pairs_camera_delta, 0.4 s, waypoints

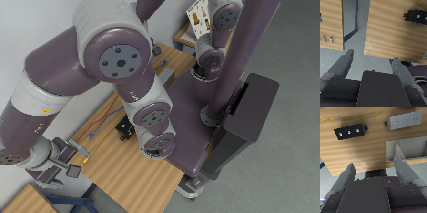R -64 -172 737, 7 51 86, 55 -73 39, 94. L -258 180 506, 7 51 86, 55 -73 39, 94. Base. Camera 968, -6 -51 -86

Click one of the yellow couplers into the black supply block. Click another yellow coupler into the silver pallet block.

R: position x=+4 y=-6 z=+21 rotation rx=+0.4 ry=+2.6 rz=+4.3 grip=-40 | L: position x=-8 y=+4 z=+18 rotation rx=-0.3 ry=-2.5 rz=-4.3 grip=-40
